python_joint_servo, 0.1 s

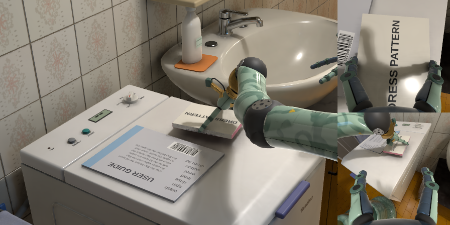R joints -13 55 30 144 77 -59 94, 341 -205 150, 71 53 -47, 55 -83 -11, 83, tips 0 -50 96, 0 49 97. L joints 80 -6 -83 56 -142 77 -16, 549 -77 34, 58 9 -81, 16 -99 0, 83, tips 0 59 91, 0 -57 92. Torso joints 342. Camera -82 900 701, 53 -69 -49, -81 -59 -5
right.servo_j([-0.219, 0.958, 0.516, 2.505, 1.338, -1.024, 1.648])
right.gripper.move(0.083)
right.move_thumb(0.000, -0.050, 0.096)
right.move_index(0.000, 0.049, 0.097)
left.servo_j([1.400, -0.097, -1.451, 0.976, -2.471, 1.341, -0.273])
left.gripper.move(0.083)
left.move_thumb(0.000, 0.059, 0.091)
left.move_index(0.000, -0.057, 0.092)
torso.move(0.342)

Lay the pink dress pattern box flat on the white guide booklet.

left.servo_j([1.419, 0.048, -1.434, 1.113, -2.435, 1.345, -0.325])
left.move_thumb(0.000, 0.039, 0.098)
left.move_index(0.000, -0.027, 0.100)
